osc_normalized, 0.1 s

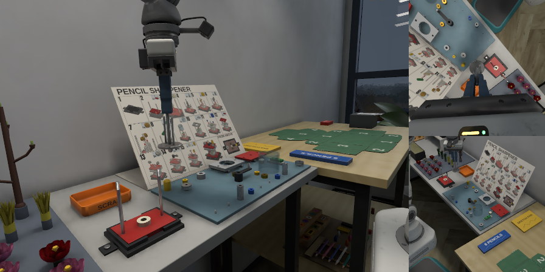R 529 104 214, 0 0 -100, -64 77 0, 7. Camera 184 458 245, 57 -80 -19, -82 -58 -5

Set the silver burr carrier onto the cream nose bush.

[-0.025, 0.123, 0.007, 0.000, 0.000, 0.000, 1.00]
